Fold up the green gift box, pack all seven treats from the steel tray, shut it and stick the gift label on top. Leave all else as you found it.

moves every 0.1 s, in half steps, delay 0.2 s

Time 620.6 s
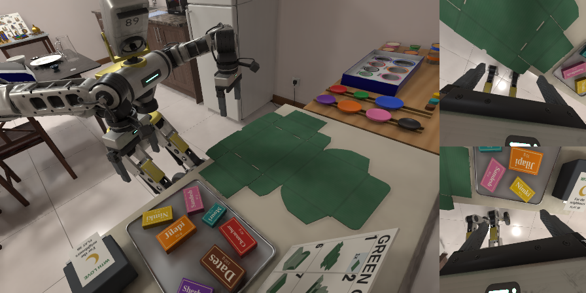C540 R438604365500600500458500409110e366551367 L500603431500600500457500409110e497564502

hold
R500496500 L500496500
R500482500e500482500 L500482500e500482500
R500466500e500464500 L500466500e500464500
R500454500e500456500 L500454500e500456500
R500448500e501454502 L500448500e498454499
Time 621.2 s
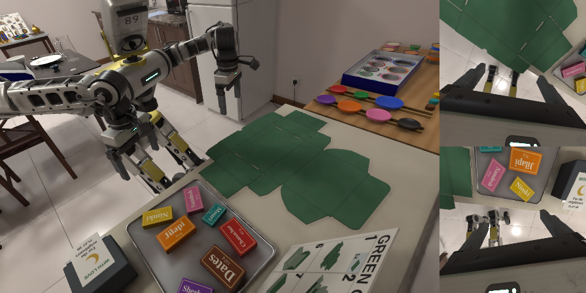C540 R438598365500600500458500409110e366547368 L500598431500600500457500409110e496560502

R500452500e501456502 L500452500e498456499
R500458500e500460500 L500458500e500460500
R500462500e500460500 L500462500e500460500
R500462500e500460500 L500462500e500460500
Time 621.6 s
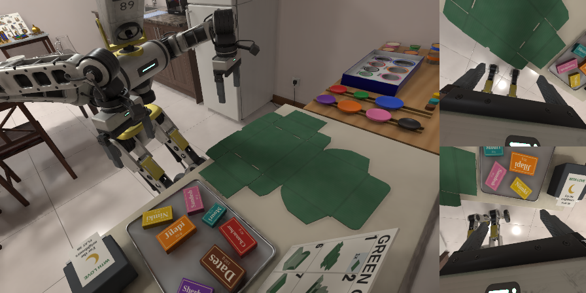C540 R438589365500600500458500409110e366537368 L500588431500600500457500409110e496550502

R500470500e499464498 L500470500e502464501
R500484500e499476496 L500484500e502478501
hold
hold
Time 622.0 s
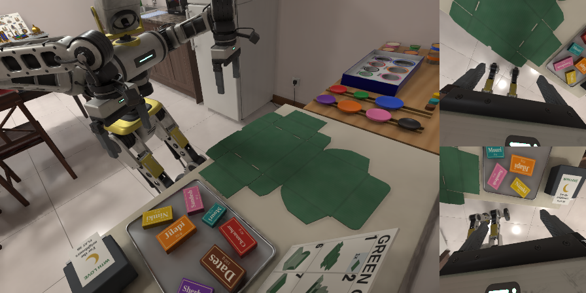C540 R438582365500600500458500409110e366530367 L500582431500600500457500410110e496542502

hold
hold
hold
B499500506
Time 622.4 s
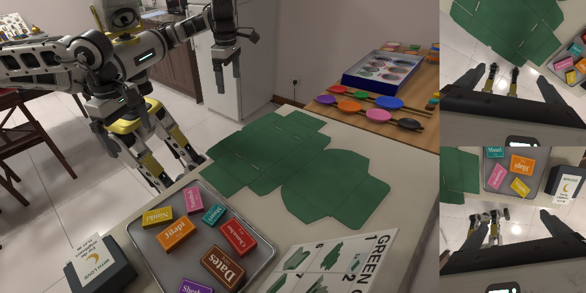C540 R438583365500600500458500409110e366530367 L500582431500600500458500409110e497543502

B495500519
L501500502 B491500535
R501498502 L501498504 B488499550
B486499560
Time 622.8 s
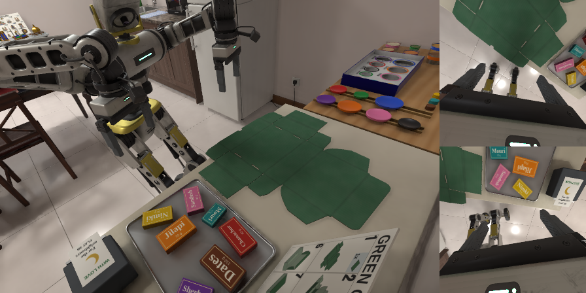C540 R443583368500600500463500407110e371530367 L501582438500600500463500407110e494543508

R502500501 B485499565
B484499566
B485499562
B488500554
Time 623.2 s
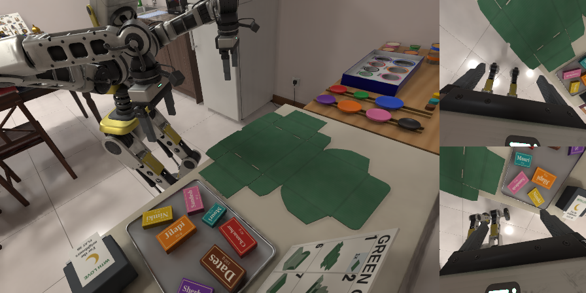C540 R461582384500600500484500401110e389529366 L502582465500600500484500401110e481542529

B491500541
B494500525
R498500499 B499500510
R497500497 L499500496 B508500502
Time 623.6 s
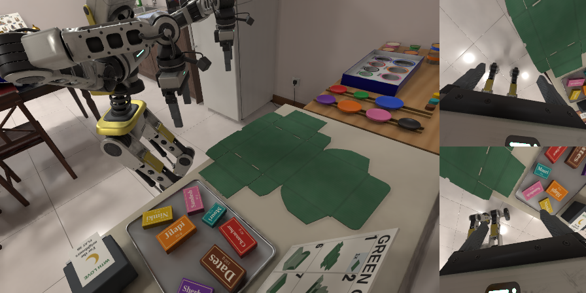C540 R468582393500600500495500400110e401529368 L500582478500600500494500400110e471543541

L501502498 B521500501
B534500503
B546500506
B554500507
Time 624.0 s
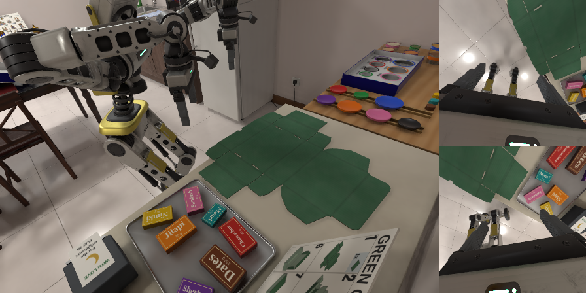C540 R477582392500600500496500400110e409530367 L508582478500600500495500400110e478542541

B559500507
B560500507
B557501507
R500500500 B552501507
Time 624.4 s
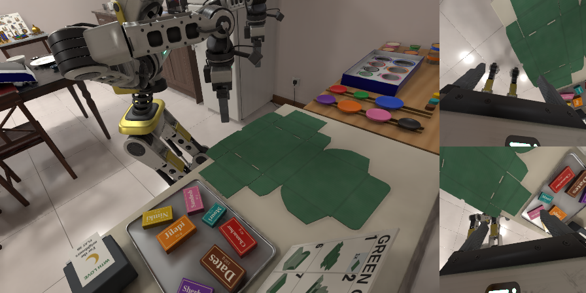C540 R505582393500600500498500400110e437530367 L535582479500600500497500400110e503543542

B544500506
B533500504
B520500502
hold
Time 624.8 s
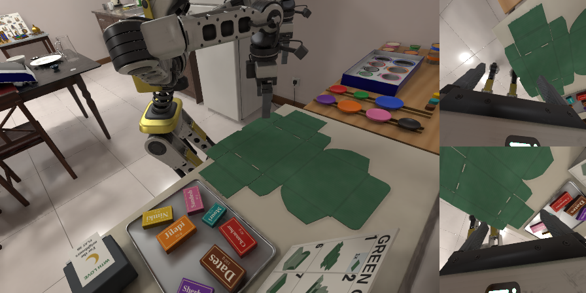C540 R528583394500600500500500400110e460530367 L556582481500600500499500400110e522543543

B500500494
B499500483
B500500472
R499502498 L501500498 B500500462
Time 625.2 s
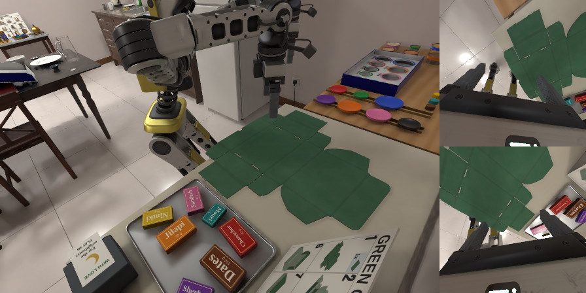C540 R526582393500600500497500400110e459530367 L556582479500600500497500400110e525543542

B500500453
B501500445
B501500438
R499500498 B500500432
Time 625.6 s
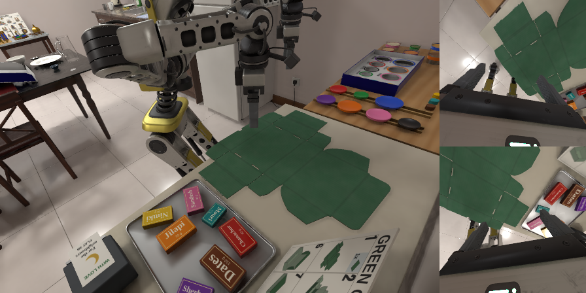C540 R509582380500600500481500402110e441530365 L553582459500600500481500402110e532542529

L499500498 B500500427
B500500424
B500500423
B500500423
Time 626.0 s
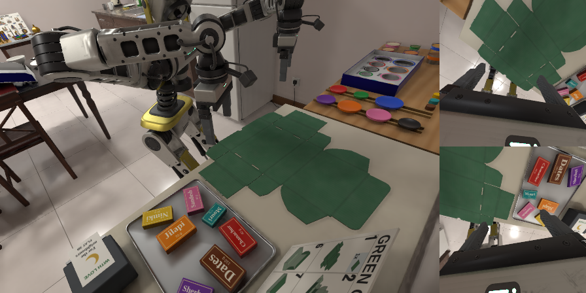C540 R486582368500600500462500408110e414530368 L545582437500600500462500408110e538542507

B500500425
B500500429
B500500434
B500500440
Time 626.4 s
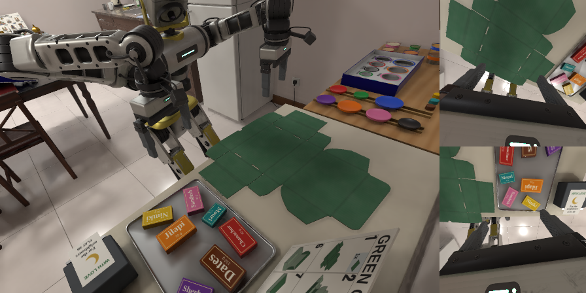C540 R457583360500600500442500419110e387530377 L531582414500600500441500419110e540542484

B500500448
L501500502 B500500456
R502500501 B500500466
B500500476
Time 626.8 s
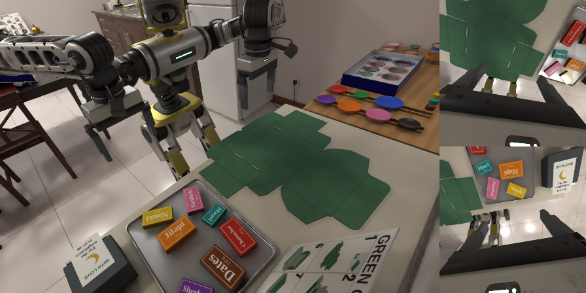C540 R436583359500600500429500430110e370530387 L518582400500600500429500430110e539542467

B500500487
R502500499 L502500501
hold
hold
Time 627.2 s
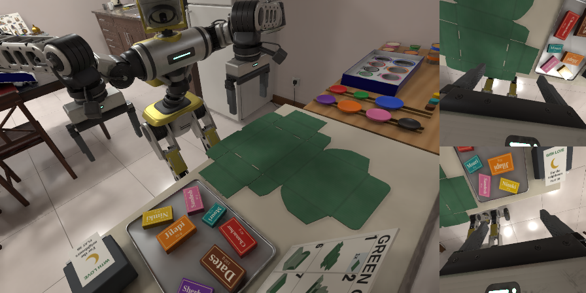C540 R430583360500600500426500433110e365530390 L514582397500600500425500433110e538542463

hold
L523530516
L547560532
L557570538
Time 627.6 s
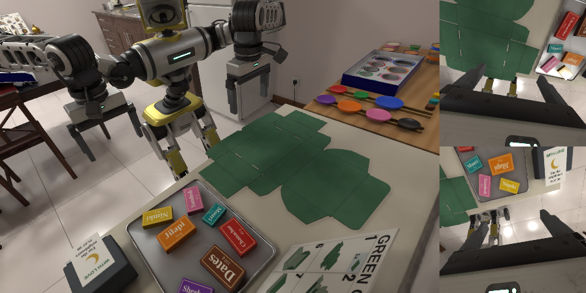C540 R431583359500600500426500433110e366530390 L516585398500600500425500433110e540544465

L554568537500502500500
L552568537
L552570537
L554570537
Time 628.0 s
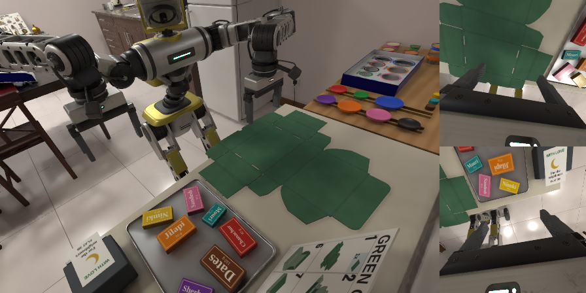C540 R431583360500600500426500433110e366530390 L528600407500600500425500434110e551552475

L554568537
L552568537500502500500
L553568539
L555568538
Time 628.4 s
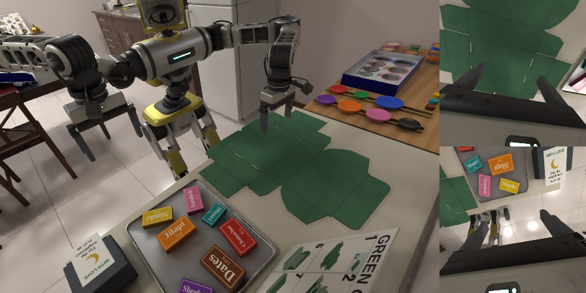C540 R431583360500600500426500433110e366530390 L540616415500600500424500434110e558560485

L554568537
L552568537
L549564534
L531540520
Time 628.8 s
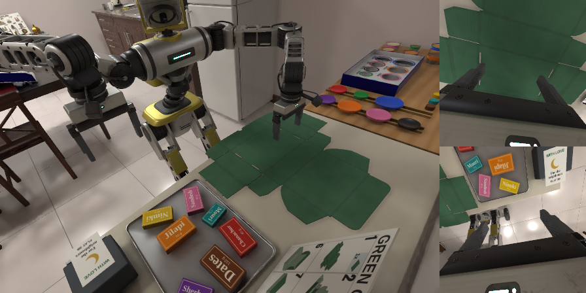C540 R431583360500600500426500433110e366530390 L552631423500600500424500435110e561568494

L510512507500502500500
hold
hold
hold
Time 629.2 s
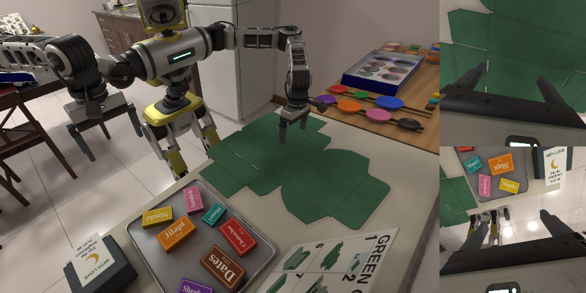C540 R431583360500600500426500433110e366530390 L556636426500600500424500435110e562570497

R501502502
R499504504500502500500
R500506508499504498500
R501510512501506498500
R501516516501508498500
R502520520501512496500
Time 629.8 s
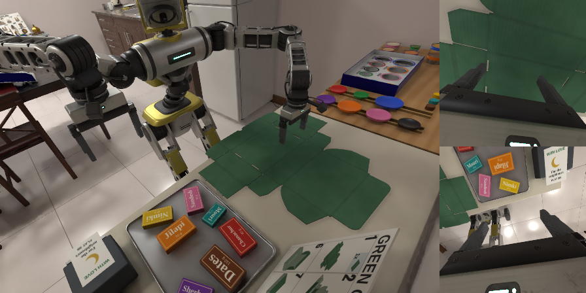C540 R431584361501600500424501435110e364531391 L556636426500600500424500435110e562570497

R503524524500514494500
R506528529502514491500
R511530530501516487500
R518534528498516484500
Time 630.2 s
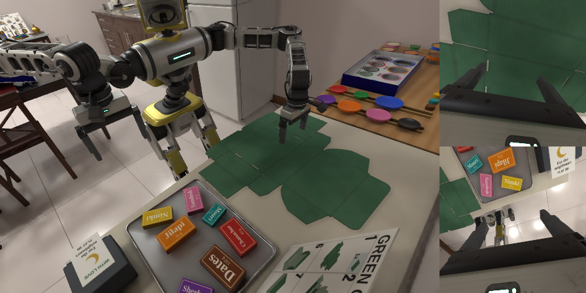C540 R431588366505600501419504442110e361535391 L556636426500600500424500435110e562570497

R532538518493516475500e475546501
R549534503488514466500
R560522483483510461500
R567510466478504459500
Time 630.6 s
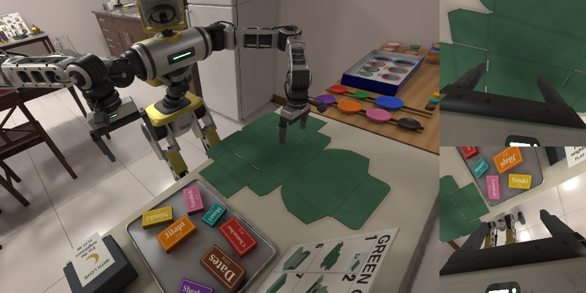C540 R437596371521598495414516452110e355546391 L556636426500600500424500435110e562570497

R571498457475500455500
R573488450471496456500
R576476447467492455500
R577468449463490457500
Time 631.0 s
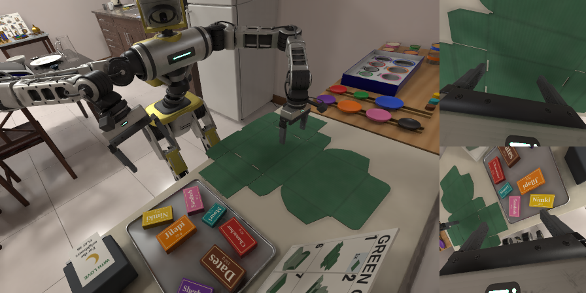C540 R452598363550584479421535450110e354561388 L556636426500600500424500435110e562570497

R579458457459488458500e518568482
R579452465456484456500e523558485
R579442479452480457500e525550485
R579440498451478460500e532552482
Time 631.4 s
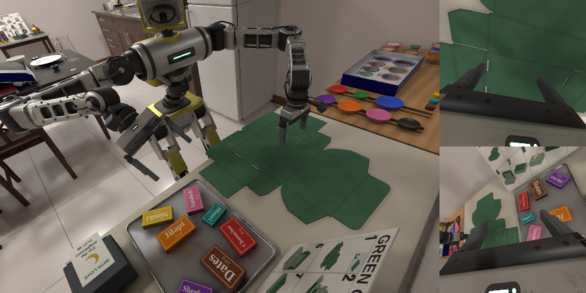C540 R469590353576554465439541432110e358574385 L556636426500600500424500435110e562570497

R580436517447476459500e539554483
R577436536445472460500e545550483
R573438558442468465500e551550483
R568444578440466465500e556546484
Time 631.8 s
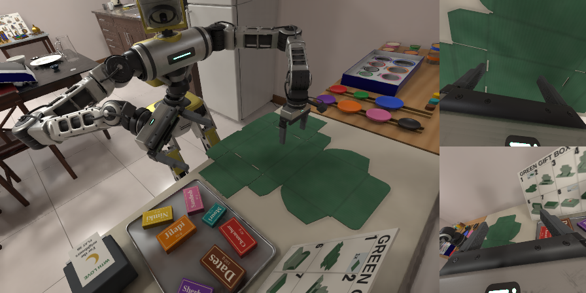C540 R489575356595508470469523408110e367586381 L556636426500600500424500435110e562570497

R563452598438464466500e558538484
R556464617435462469500
R547478630432460472500
R539494638430460474500
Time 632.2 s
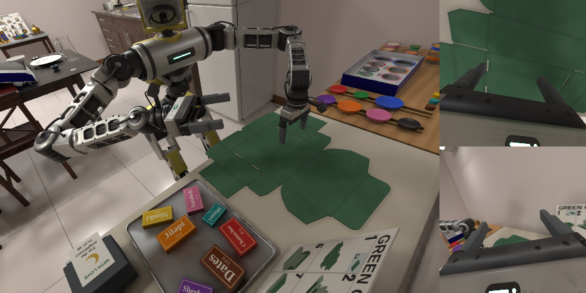C540 R502565374598479496493487401110e380595377 L556636426500600500424500435110e562570497

R530512648429458477500e566518490
R520530650429456477500e567518493
R511550649427456479500e567512493
R501568643427456479500e567506495
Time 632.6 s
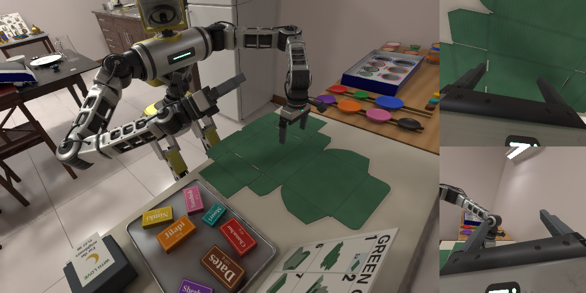C540 R511566410584471547516431429110e395599375 L556636426500600500424500435110e562570497

R492582633426454482500e565502496
R485594616427454483500e566496498
R480606599427456485500e565494500
R477612581428456487500e563490503
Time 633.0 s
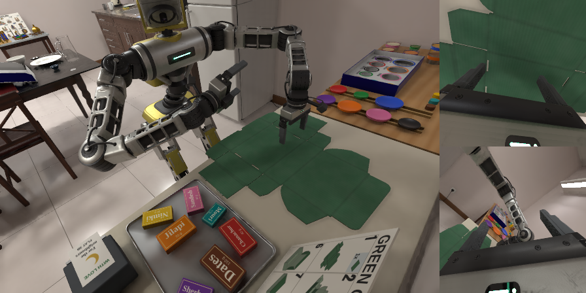C540 R510581437561493579519405477110e410600374 L556636426500600500424500435110e562570497

R476614563430456489500e564488505
R477612544430456489500e562484505
R478608525430456489500e562482507
R481598507430456489500e563476509
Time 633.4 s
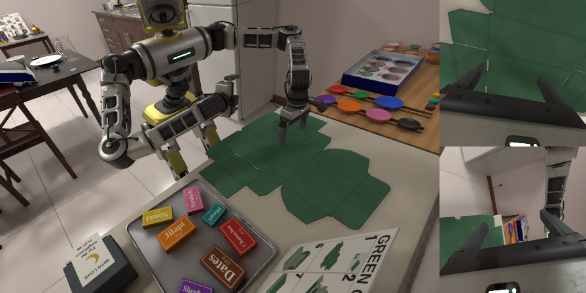C540 R505606454533535588507406535110e424598376 L556636426500600500424500435110e562570497

R484586494431458491500e563472511
R491574482433458490500e567468516
R499556473435456490500e568462518
R504536470439460490500e564460521
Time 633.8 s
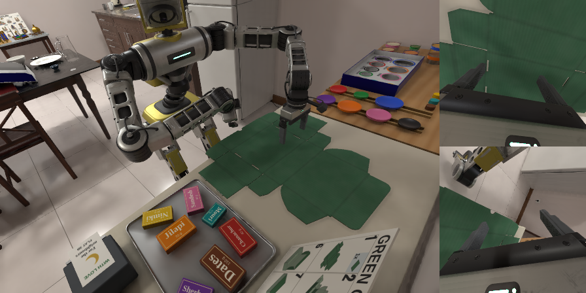C540 R501627455511575565481437576110e438592378 L556636426500600500424500435110e562570497

R506520471446466493500e559462525
R507508475453470495500e550464523
R509498479462474496500e544466523
R509494481468478497500
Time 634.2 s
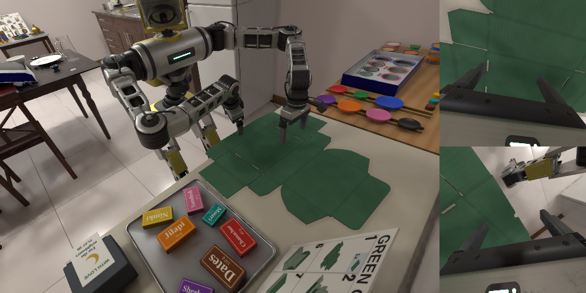C540 R502634449503596528453476585110e451584383 L556636426500600500424500435110e562570497

R510492485472480498500
R507492488477484498500
R505492490481490499500
R504494493487492498500
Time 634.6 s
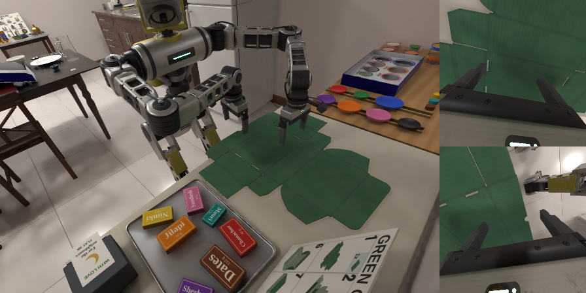C540 R504633445502600505439498579110e457577387 L556636426500600500424500435110e562570497

R503498497493496498500
R500500500498498501500
hold
R500498500500500500500
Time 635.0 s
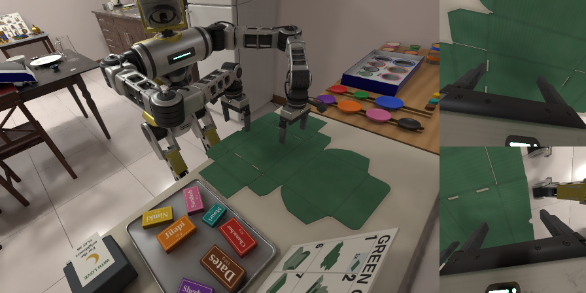C540 R505632444504600496435505576110e459575388 L556636426500600500424500435110e562570497

hold
R500502500 L500502500
R500516500 L498518501
R498534501 L499542502e499508496
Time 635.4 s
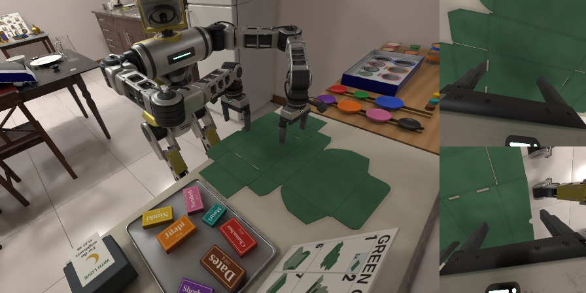C540 R505632443503600496435505576110e459575388 L556636426500600500424500435110e562570497

R499544502 L499554504e498518499
R501544502e497528505 L501552502e497524497
R499528502 L500544500
R498510501 L500532500
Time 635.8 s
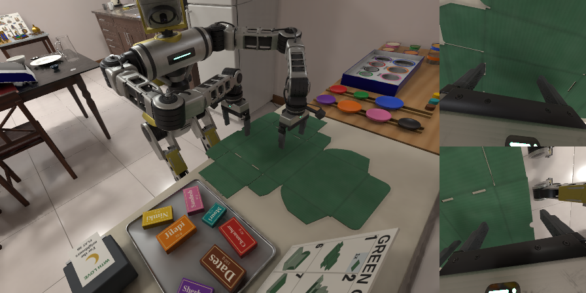C540 R504639444503600496435505576110e459580389 L555645427500600500424500435110e561574496

L500520500
L500522500
L500524500
hold
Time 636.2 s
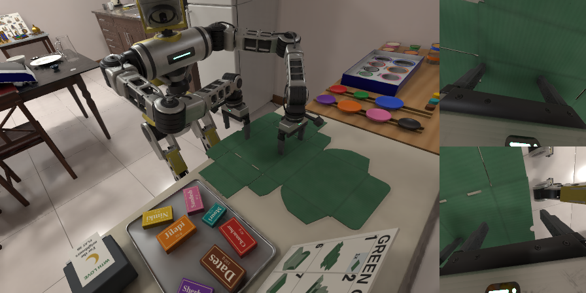C540 R504641444504600496435505576110e459581389 L555650427500600500424500435110e561576496

hold
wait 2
R505500496
hold
hold
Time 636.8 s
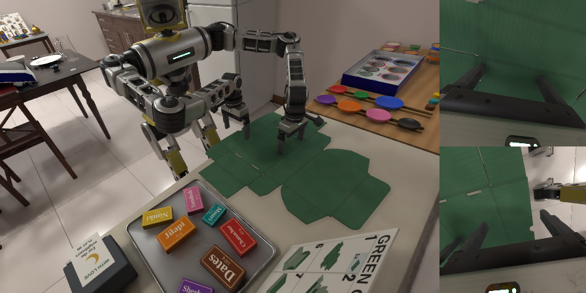C540 R504642444504600496435505576110e459581389 L555650427500600500424500435110e561576496

hold
R503528497 L500528500
R505550496 L500532500
R505544496
R505526495
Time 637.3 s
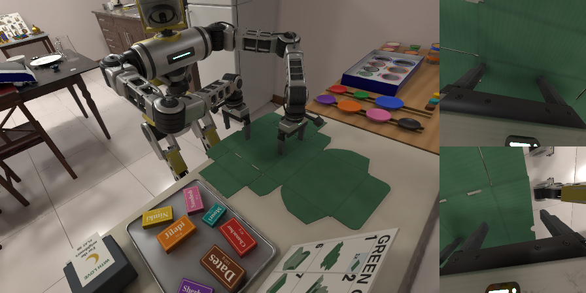C540 R505647444504600496435505576110e458584390 L555650427500600500424500435110e561576496

R509512489
R514504484
R513496486
R508492491
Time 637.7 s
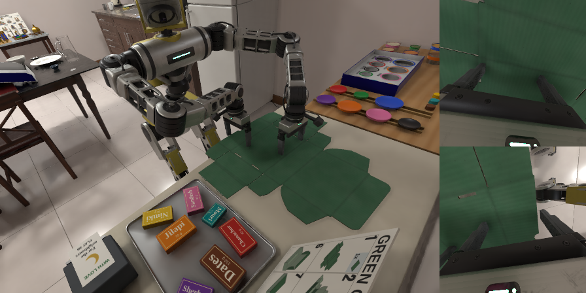C540 R506650442504600496435505576110e458585390 L555650426500600500424500435110e561576496

R509490493
R507490496
R507496496
R506504498
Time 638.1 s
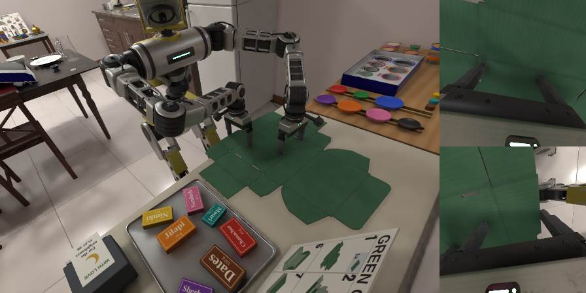C540 R506648442503600496435505576110e458584389 L555650426500600500424500435110e561576495

R501508502
R496506507
R495506505
R500508500
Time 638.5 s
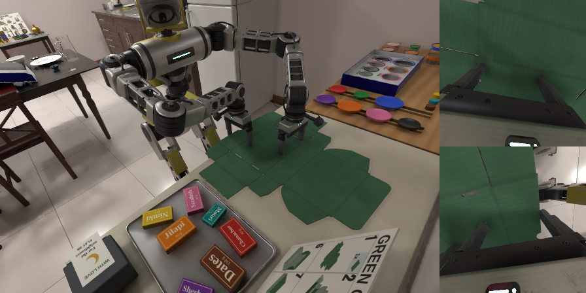C540 R506649442504600496435505576110e458585390 L555650426500600500424500435110e561576495

R508506491
R513502486
hold
R507500494
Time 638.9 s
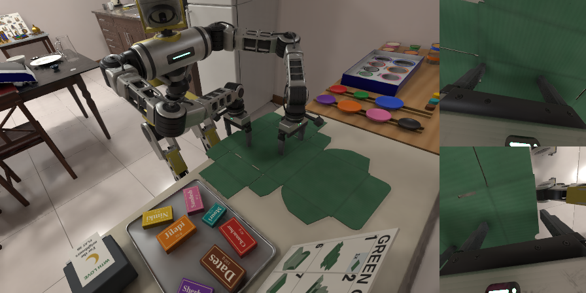C540 R506650442504600496435506576110e458585390 L555650426500600500424500435110e561576495

R507496494
R507488494
R507478494
R508472491498502499500
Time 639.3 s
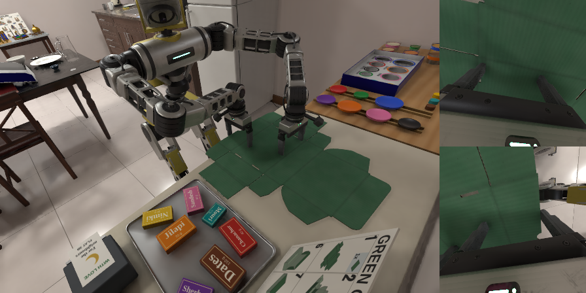C540 R506649442503600496435505576110e458584389 L555650426500600500424500435110e561576495

R511462488494502493500
R515454485492500488500
R521450479494502479500
R525452472496502472483
